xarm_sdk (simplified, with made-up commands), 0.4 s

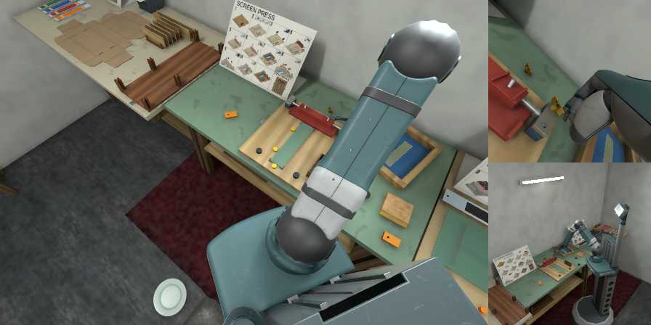R 399 -464 50, 10 -14 -99, 56 -81 17, 0, tips 21 44 80, 17 49 125, 6 44 74. Base. Camera 3 149 766, 47 -18 -87, -35 -94 0
arm.set_servo_cartesian([398.5, -464.1, 50.4, 170.1, 0.2, 34.8])
arm.set_gripper_position(0)
arm.move_thumb(21.3, 44.1, 80.2)
arm.move_index(17.0, 48.9, 124.6)
arm.move_middle(6.0, 43.8, 74.3)
base.move(0.0, 0.0, 0.0)

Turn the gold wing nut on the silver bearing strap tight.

arm.set_servo_cartesian([405.0, -448.8, 50.7, 170.1, 0.1, 36.1])
arm.move_thumb(21.3, 44.2, 80.3)
arm.move_index(18.6, 39.1, 121.0)
arm.move_middle(6.0, 43.1, 74.7)
